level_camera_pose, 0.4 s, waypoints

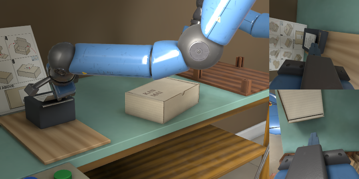R 200 332 1347, -28 96 -9, -79 -17 59, 0. L -221 346 1008, -24 64 73, 41 75 -52, 0. Base. Camera 466, 0 32 95, 100 0 0
R550583587472596491421483559000 L445587502476564573541575448000 B500500500

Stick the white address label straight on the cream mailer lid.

L445569502476565572541574447000
